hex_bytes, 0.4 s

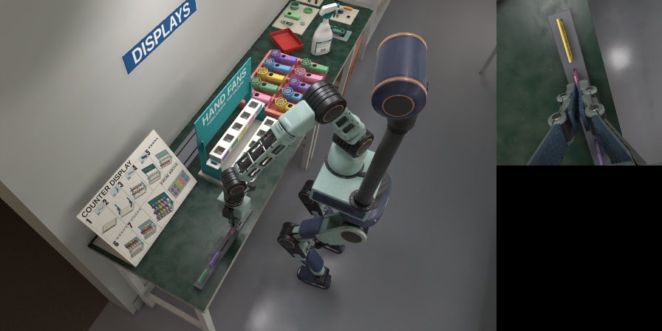R -51 1206 610, -1 100 1, 87 1 -50, 2. Base. Camera 1266, 0 81 59, 100 0 0

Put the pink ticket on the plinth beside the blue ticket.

8067EF6CD800800800FFF800800800
